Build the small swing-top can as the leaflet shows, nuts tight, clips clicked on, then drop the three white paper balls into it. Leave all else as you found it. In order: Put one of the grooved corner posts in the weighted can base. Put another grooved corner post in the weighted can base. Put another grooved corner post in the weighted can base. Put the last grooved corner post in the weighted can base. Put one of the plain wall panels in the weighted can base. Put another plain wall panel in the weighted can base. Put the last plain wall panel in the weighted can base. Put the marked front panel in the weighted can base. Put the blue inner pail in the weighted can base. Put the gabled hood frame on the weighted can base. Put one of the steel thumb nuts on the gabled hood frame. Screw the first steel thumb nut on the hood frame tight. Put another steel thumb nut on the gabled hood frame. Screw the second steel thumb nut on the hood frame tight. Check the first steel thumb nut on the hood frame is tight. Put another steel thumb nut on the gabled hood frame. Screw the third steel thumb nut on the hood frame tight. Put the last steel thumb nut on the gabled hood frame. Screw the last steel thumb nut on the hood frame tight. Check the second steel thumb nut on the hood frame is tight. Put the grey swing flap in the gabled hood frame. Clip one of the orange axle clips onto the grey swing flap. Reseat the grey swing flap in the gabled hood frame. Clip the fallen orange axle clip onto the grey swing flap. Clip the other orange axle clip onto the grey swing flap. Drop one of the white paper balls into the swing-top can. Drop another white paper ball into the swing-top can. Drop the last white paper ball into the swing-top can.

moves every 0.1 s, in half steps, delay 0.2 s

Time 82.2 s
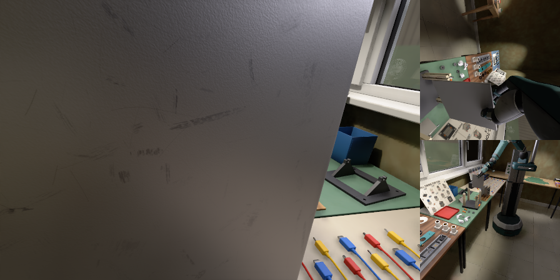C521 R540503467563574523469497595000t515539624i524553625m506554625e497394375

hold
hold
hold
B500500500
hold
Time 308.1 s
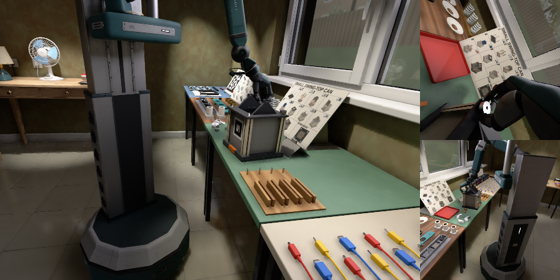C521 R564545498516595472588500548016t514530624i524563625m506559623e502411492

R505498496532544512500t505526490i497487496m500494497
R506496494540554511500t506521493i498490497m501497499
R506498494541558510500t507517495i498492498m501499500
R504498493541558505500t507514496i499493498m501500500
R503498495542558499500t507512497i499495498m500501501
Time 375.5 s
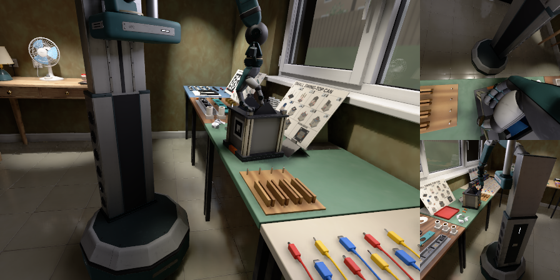C521 R544538448548580464436560548029t515523625i524568625m506566624e497403466

R499510497500620500500i500504501m501506502
R499510497498620499500i500505501m500507502
R497508498498620499500i500506501m500507502
R497508498498620499500i500507501m499508502
R497508501498620499500i500508501m499509502
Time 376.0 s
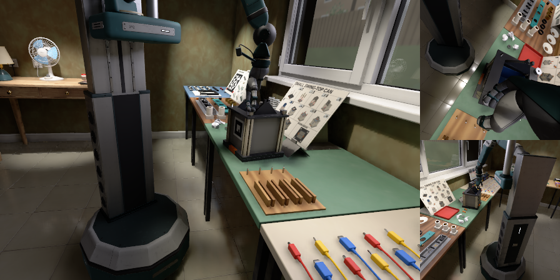C521 R542539447498580440501560580028t515523625i524566625m507567624e498406466

R499508502498620499500i501509501m499510503
R499508502498622499500m499511503
R502510504500622500500i502509502
R501510503500622500500i502509502m499511503
R501510503500620500500i502510502m499512503
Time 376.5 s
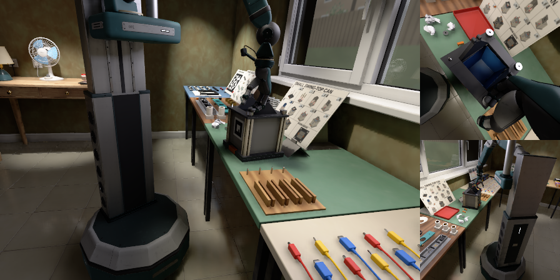C521 R538538449446580474572560534029t516523625i523568625m507567624e498408463

R501510503500620500500i502511501
R502510504502620501500i502512501m500513503
R502510504501620503500
R502510504501620503500i502512502
R504512505500620500500m501513504
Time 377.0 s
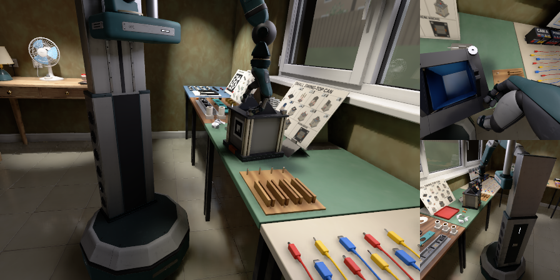C521 R540538452458580542557560444030t516523625i523569625m505569624e496406460

R506512506500620500500
R507512504501620503500
R510514503501620503500i502511501m502511503
R510514503500612500500
R510506503500570500500i503510501
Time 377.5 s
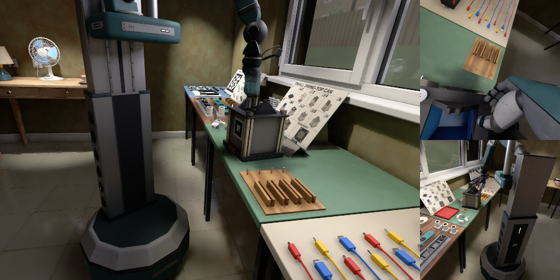C521 R542538453513580559483560422033t516523625i523571626m505571625e495403460

R510498503499520497500m502509503
R508498498495464488500m502507502
R505500491488422477500i501504500m502504501
R503504490480404475500i500502500m501503501
R504504493475400476500i498493499m501502501
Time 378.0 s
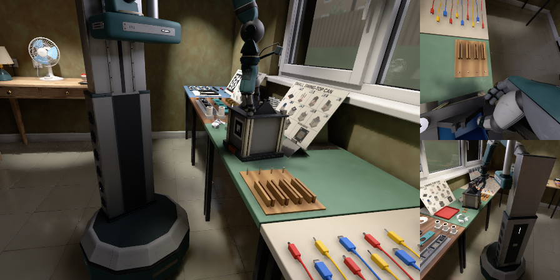C521 R544537453535579550463561430039t515523625i526579627m507576627e494400462

R504504498469398477500i498492499m500502500
R502506501463398481500i499493499m500501500
R501504503459400483500i499496500m499497499
R500502504453402485500m499495498
R499502506448400486500m499495498
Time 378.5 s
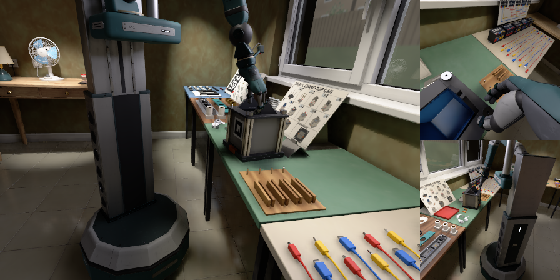C521 R543538451505588548542541419037t515523625i524572625m508577627e492399460

R497504510443402488500
R495510509440404488500
R493514508439414490500
R494518506460448493500
R495524504487482499500
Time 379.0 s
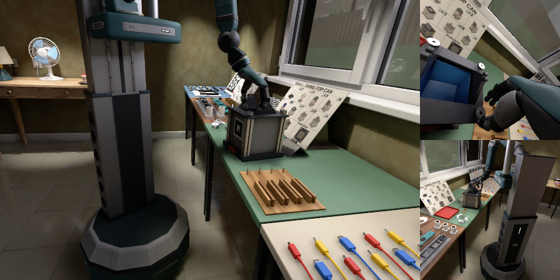C521 R542540450496599489599503487033t515523625i523571626m506571625e494400462

R499522502
R500516500500500500500t500505500i500494500m500495501
R500508500m500495501
R500504500t500505500i500494500m500495500
Rt500500499i500495499m500494499
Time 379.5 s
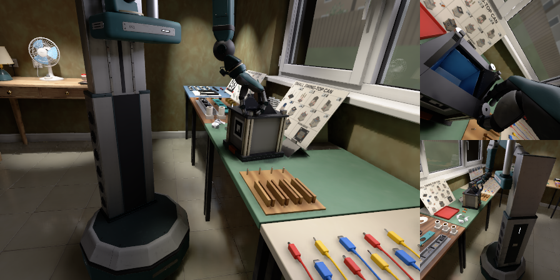C521 R542544450500597476600500502029t516524625i523569626m506569626e497405463

Rt501511497i500495498m500495498
Rt502523493i499490497m500491496
Rt504535487i498485495m499487494
Rt505538483i498484494m499487493
R503502499503504499500i497482493m499487494
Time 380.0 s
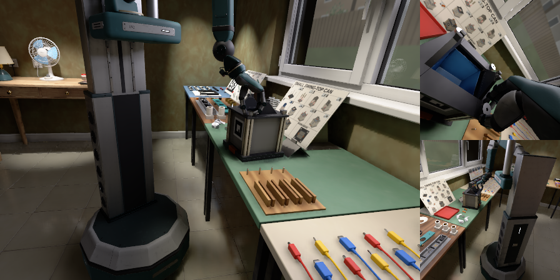C521 R541545450500597476600500502018t515528624i523562624m506560623e497406463

R505500496516522500500t505535485i498483494m500489495
R504500493526538499500t505531487i498486495m500491496
R504500493520528498500t506527490i498488496m500492497
R504500498t506523492i498491497m499495498
Rt506519495i498493498m499497499
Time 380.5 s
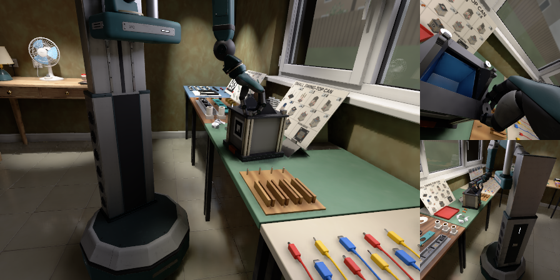C521 R541545450498599489599500485016t512529624i524561625m507560623e497406462

R504500500502502501500t505516496i499494498m500498500
Rt505514496i499495498m500499500
Rt505513497
R503500499501504498500
R504500498515522495500t505516496i498493498m500497499
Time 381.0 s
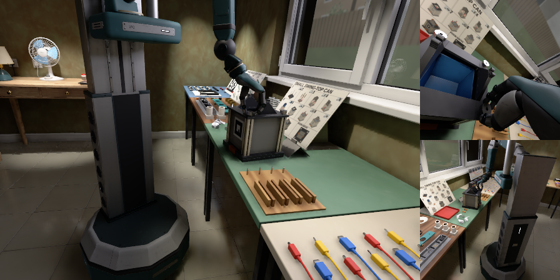C521 R541545450497600491598501483018t513528624i524562625m506560624e496405462

R503500495527542493500t505519494i498491497m500496498
R501500494532550489500t506520494
R500502493532550484500
R499502495533552480500t506521494m500496499
R499502495529548478500t506522493i499490497
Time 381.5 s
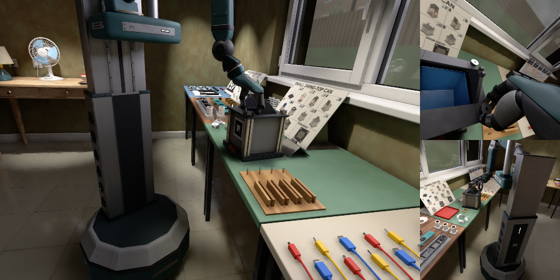C521 R541545450504599510589501455017t513528624i523562625m506560623e496406460

R502502497519530483500
hold
R505500499
Rt507520494i498491497
Rt505515496i499493498m500497500
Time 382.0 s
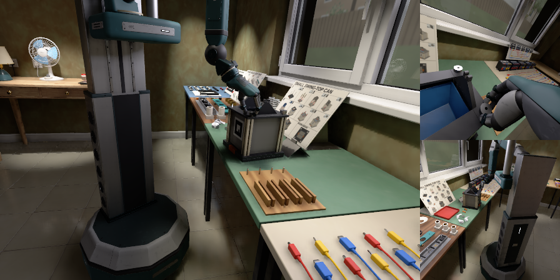C521 R541545450521595523574500432017t513528624i524561625m506560623e497408458

Rt502505499i500498499m500499500
Rt500499500i500501500m500501500
Rt500497500i500503500m500504500
Rt500496500i500506500m500506500
Rt502496500i500508500m500509501
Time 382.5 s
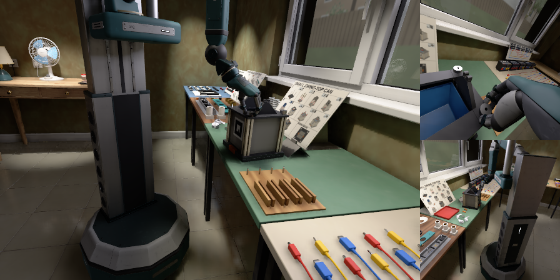C521 R541545450521595523574500432019t513526625i524562625m506560623e497408458

hold
Rt503498499m500505501
R500500500496496502500t501500500m500502501
R501500503481474510500t501501500m500501501
R504498505463450516500
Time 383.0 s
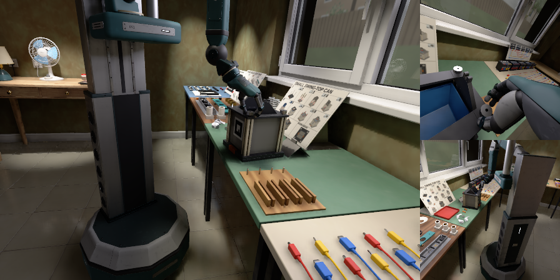C521 R542545450522595523574500432033t515521624i524570625m506569624e497408458

R505498507455438518500
R505500507453434517500t499501500
R502500508453434517500
R500502507458438517500t499505500i500495500m500495500
R500500504473462510500t499500500i500491500
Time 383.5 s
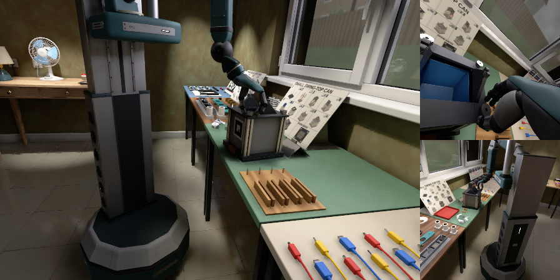C521 R542545450503600492597496478033t516523624i524570625m506570625e497406461

R499500502491486504500i500496500m500495500
Rt500498500i500496500m500495500
Rt500505499i500499500m500498499
Rt501518496i499494498m500494497
Rt503531490i498487496m499488495
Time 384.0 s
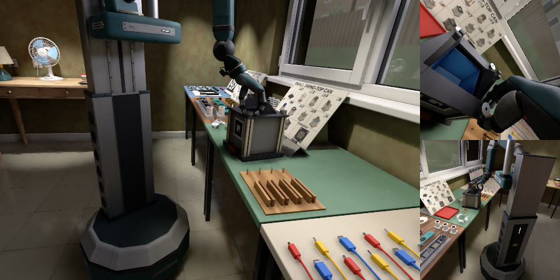C521 R542544450500597476600500502026t515523624i523564625m506565625e497406463

Rt505538484i498483494m499485493
R501500498503504499500i498483493
R502500497515522497500i498482493m500488494
R503500495530540496500t505532486i497483494m500489495
R502500492535550495500t506528489i497485495m500491496
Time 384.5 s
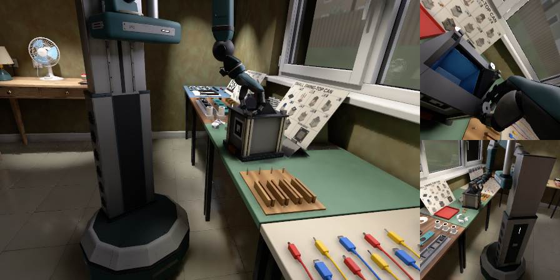C521 R541545450500598479600500499015t514530623i524562624m505559623e497406463

R502500492535552492500t507524491i497488496m500493497
R501500494533552487500t508519494i498490497m500495499
R501500494532552484500t508516495i498492497m500497499
R500502493533552480500t508514497i499493498m500498500
R500502496529548478500t508512497m501500500
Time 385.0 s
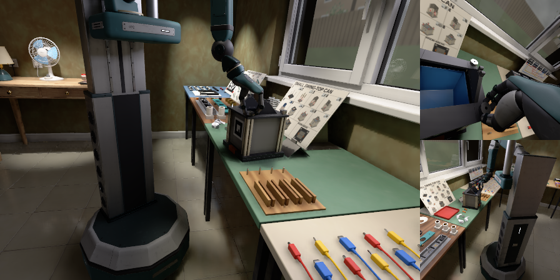C521 R541545450505599510589500455015t511530623i524562625m505558623e496406460

R502502497519530483500i499493498
hold
Rt508515496i498492497m500499500
Rt508516495i498491497m500498500
Rt506513497i498493498m500499500
